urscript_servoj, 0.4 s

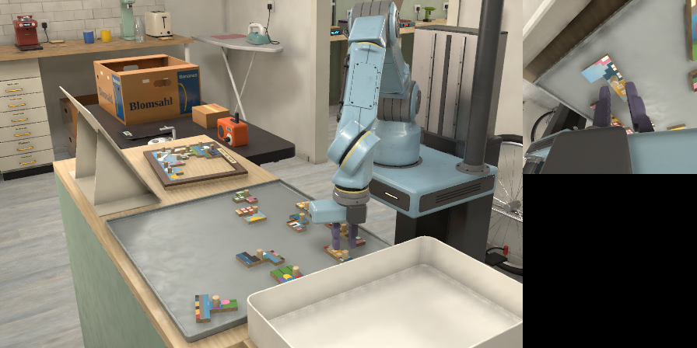R joints -35 49 6 83 -22 56 -40, 523 374 910, 0 -1 -100, 93 -36 0, 21. Torso joints 542. Base. Camera 1134 1109 1417, -46 -81 -36, -86 50 -2
servoj([-0.6150, 0.8551, 0.1123, 1.4565, -0.3841, 0.9816, -0.6932])
rq_move(182)
set_torso([0.542])
set_base([0.000, 0.000, 0.0000])

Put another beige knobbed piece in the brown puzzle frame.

servoj([-0.6153, 0.8802, 0.1112, 1.4626, -0.3781, 0.9452, -0.6785])
